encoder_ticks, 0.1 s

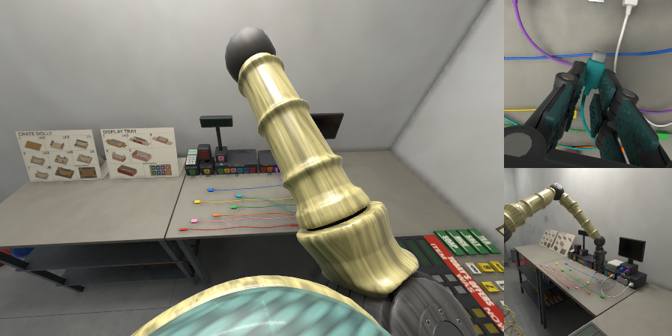R joints 119 0 -44 107 67 -40 -49, 622 -580 111, 3 -3 -100, -58 -81 1, 17. Torso joints 728. Base. Head -27 42. Camera 125 -39 763, 66 -34 -67, -46 -89 0
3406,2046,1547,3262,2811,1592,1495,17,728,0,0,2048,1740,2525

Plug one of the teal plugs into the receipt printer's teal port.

3375,2050,1576,3207,2809,1597,1460,0,727,0,0,2048,1740,2525
